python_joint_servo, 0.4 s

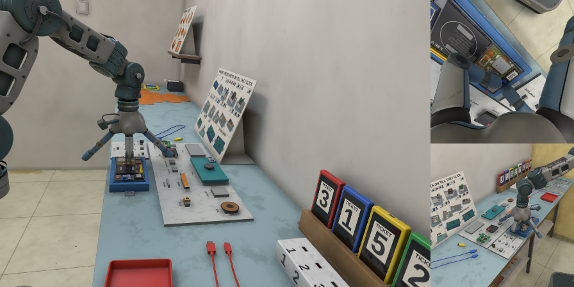R joints 60 -81 21 103 2 54 -50, 512 -9 21, 3 -1 -100, 35 94 0, 9, tips 0 -14 128, 124 0 138, 0 14 128, -124 0 138. Torso joints 430. Camera 178 -834 389, 60 74 -31, 80 -60 11
arm.servo_j([1.040, -1.415, 0.365, 1.802, 0.043, 0.949, -0.870])
arm.gripper.move(0.009)
arm.move_thumb(0.000, -0.014, 0.128)
arm.move_index(0.124, 0.000, 0.138)
arm.move_middle(0.000, 0.014, 0.128)
arm.move_ring(-0.124, 0.000, 0.138)
torso.move(0.430)

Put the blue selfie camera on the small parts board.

arm.servo_j([1.042, -1.417, 0.371, 1.809, 0.042, 0.934, -0.870])
arm.gripper.move(0.007)
arm.move_thumb(0.000, -0.011, 0.127)
arm.move_middle(0.000, 0.011, 0.127)
